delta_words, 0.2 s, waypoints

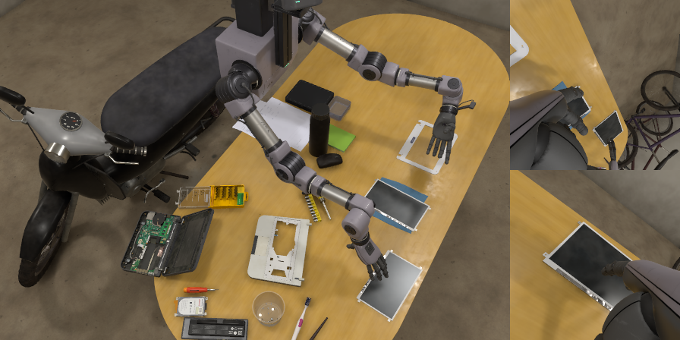R 290 1636 802, -22 96 17, 76 28 -58, 96, tips 15 -12 123, 29 132 108, 5 150 105, -19 137 105, -43 115 94. L 614 1447 1156, -44 -22 -87, -6 -96 28, 96, tips 15 12 123, 30 -143 97, 5 -99 125, -15 -98 122, -44 -122 86. Base. Camera 1695, -5 80 59, 100 6 0

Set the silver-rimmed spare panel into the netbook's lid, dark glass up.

R right 9 down 24 near 6 cw 1t500500500i500500500m500502497r500500500l500500500 L right 0 tipnear 1t500500500i500501501m500501500r500500500l500500500 B500500500
